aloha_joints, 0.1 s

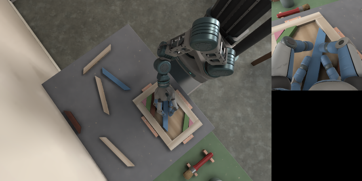R joints -73 121 29 132 -60 27 50, 440 189 896, 39 73 -56, 44 -68 -58, 32, tips 0 -24 155, 20 0 154, 0 27 157, -31 0 157. Torso joints 544. Base. Camera 609 139 1878, -11 -14 -98, -79 61 0
[-1.266, 2.108, 0.509, 2.310, -1.054, 0.467, 0.872, 0.20, 0.000, -0.024, 0.155, 0.020, 0.000, 0.154, 0.000, 0.027, 0.157, -0.031, 0.000, 0.157, 0.544, 0.000, 0.000, 0.000]

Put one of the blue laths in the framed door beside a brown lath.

[-1.299, 2.101, 0.490, 2.325, -1.039, 0.408, 0.848, 0.31, 0.000, -0.036, 0.158, 0.036, 0.000, 0.158, 0.000, 0.036, 0.158, -0.036, 0.000, 0.158, 0.543, 0.000, 0.000, 0.000]
